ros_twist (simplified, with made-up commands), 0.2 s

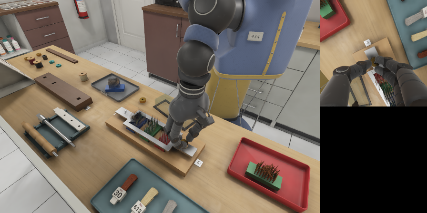R 692 -424 80, 1 0 -100, 43 -90 0, 7, tips 0 -16 177, 15 13 177, -15 13 177. Base. Camera 1036 -486 512, -75 -3 -66, -3 100 -1

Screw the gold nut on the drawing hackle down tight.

twist: {linear: {x: 0.011, y: 0.004, z: 0.000}, angular: {x: 0.00, y: 0.04, z: -1.66}}
gripper: {position: 0.009}
thumb: {thumb_x: 0.000, thumb_y: 0.000, thumb_z: 0.000}
index: {index_x: 0.000, index_y: 0.005, index_z: 0.003}
middle: {middle_x: 0.000, middle_y: 0.000, middle_z: 0.000}
cmd_vel: {linear: {x: 0.000, y: 0.000}, angular: {z: 0.00}}
